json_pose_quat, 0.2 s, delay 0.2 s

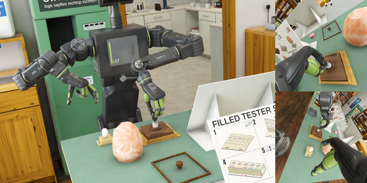R 411 -291 205, 0 0 -100, 32 95 1, 96, tips 16 -12 123, 24 105 124, 6 106 125, -10 40 66, -21 39 60. L 474 3 103, 0 -1 -100, -94 -34 0, 18, tips 15 -32 123, 23 -65 125, 5 -63 124, -10 -43 56, -22 -42 51. Base. Camera 1752 -447 676, -91 27 -32, 32 94 -10
{"right": {"position": [0.411, -0.291, 0.205], "rotation": [0.001, 0.164, 0.987, 0.002], "gripper": 0.096, "thumb": [0.016, -0.012, 0.123], "index": [0.024, 0.105, 0.124], "middle": [0.006, 0.106, 0.125], "ring": [-0.010, 0.040, 0.066], "little": [-0.021, 0.039, 0.060]}, "left": {"position": [0.474, 0.003, 0.103], "rotation": [0.003, 0.819, -0.574, 0.005], "gripper": 0.018, "thumb": [0.015, -0.032, 0.123], "index": [0.023, -0.065, 0.125], "middle": [0.005, -0.063, 0.124], "ring": [-0.010, -0.043, 0.056], "little": [-0.022, -0.042, 0.051]}, "base": [0.000, 0.000, 0.000]}

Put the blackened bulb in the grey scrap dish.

{"right": {"thumb": [0.015, -0.013, 0.123], "index": [0.024, 0.106, 0.124], "middle": [0.006, 0.107, 0.125]}, "left": {"position": [0.476, 0.003, 0.103], "rotation": [0.002, 0.981, -0.193, 0.003], "gripper": 0.002, "thumb": [0.018, -0.055, 0.114], "index": [0.021, -0.052, 0.120], "middle": [0.005, -0.053, 0.120], "ring": [-0.010, -0.042, 0.056], "little": [-0.021, -0.041, 0.051]}}
